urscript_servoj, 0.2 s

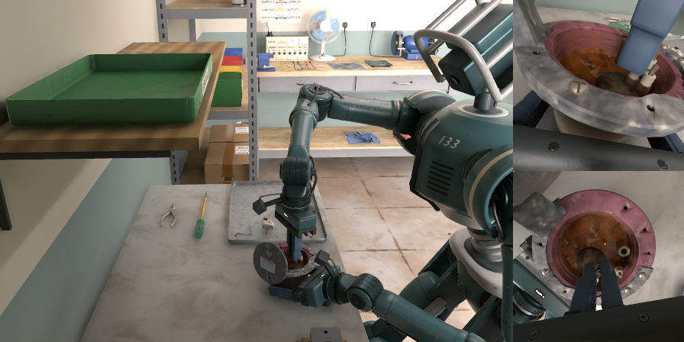R joints 101 8 -108 89 -78 74 55, 436 28 94, 0 0 -100, 39 -92 0, 7. L joints 1 26 -33 116 -152 29 -5, 450 35 24, 70 -65 -29, -68 -74 2, 99. Torso joints 351. Base. Camera 568 956 703, -5 -92 -39, -100 5 -1
servoj([1.7650, 0.1350, -1.8823, 1.5521, -1.3663, 1.2926, 0.9619]) # right
rq_move(238) # right
servoj([0.0117, 0.4525, -0.5673, 2.0327, -2.6444, 0.4999, -0.0893]) # left
rq_move(26) # left
set_torso([0.351])
set_base([0.000, 0.000, 0.0000])

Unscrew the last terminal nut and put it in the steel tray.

servoj([1.7680, 0.1374, -1.8858, 1.5562, -1.3644, 1.2894, 1.0234]) # right
rq_move(202) # right
servoj([0.0110, 0.4545, -0.5676, 2.0344, -2.6429, 0.4978, -0.0900]) # left
rq_move(49) # left
